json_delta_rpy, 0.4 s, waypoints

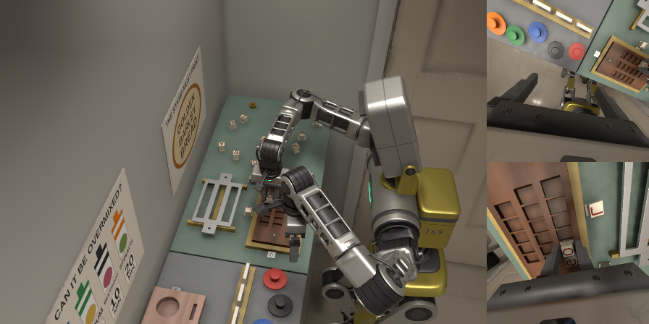R 401 -77 39, 0 0 -100, 99 -12 0, 29. L 325 229 243, 0 0 -100, 7 -100 0, 110. Base. Camera 345 1084 1382, 8 -70 -71, -99 -10 -2

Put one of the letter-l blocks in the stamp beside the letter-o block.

{"right": {"position": {"x": 0.0, "y": 0.0, "z": 5.5}, "rotation": {"roll": 0.0, "pitch": 0.0, "yaw": 0.2}, "grip": 0.31}}
